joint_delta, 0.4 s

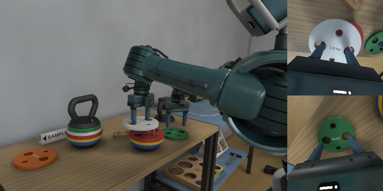R joints 96 69 -108 112 -93 77 -93, 407 -330 58, 0 0 -100, 70 71 0, 80. L joints 101 -8 -107 61 -71 79 -136, 489 -97 126, 0 -1 -100, -37 -93 1, 63. Torso joints 334. Base. Camera 92 659 412, 45 -87 -20, -89 -46 3

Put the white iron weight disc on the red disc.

R500501500502498499502500 L495445509455500509513490 T501 B500500500
